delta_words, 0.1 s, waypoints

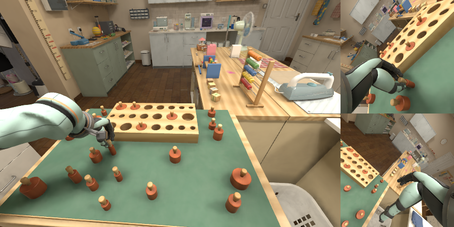R 138 -24 211, 0 100 0, 12 0 99, 81, tips 13 -10 103, 18 89 104, 3 90 105. L -213 332 308, 0 100 0, -2 0 -100, 15, tips 13 -26 105, 20 -52 106, 5 -54 106. Base. Head 7 20. Camera 410, -2 60 80, 100 4 0

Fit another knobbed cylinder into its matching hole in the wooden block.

R right 0 tipaway 0 L left 1 down 12 tipaway 0 close 10t500495500i500507500m500505500 B500500500 E499500
